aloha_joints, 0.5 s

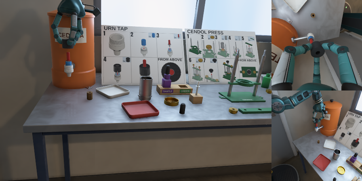R joints -3 35 74 -13 -86 -152, 576 15 219, -21 10 -97, -87 44 23, 33, tips 0 -24 151, 22 13 151, -21 12 151. Torso joints 832. Base. Camera -236 -262 334, 94 2 -34, 4 -100 5
[-0.049, 0.613, 1.293, -0.231, -1.502, -2.654, 0.22, 0.000, -0.024, 0.151, 0.022, 0.013, 0.151, -0.021, 0.012, 0.151, 0.832, 0.000, 0.000, 0.000]

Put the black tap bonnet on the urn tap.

[-0.048, 0.646, 1.189, -0.207, -1.433, -2.671, 0.12, 0.000, -0.001, 0.139, -0.007, -0.004, 0.134, 0.007, -0.006, 0.133, 0.832, 0.000, 0.000, 0.000]
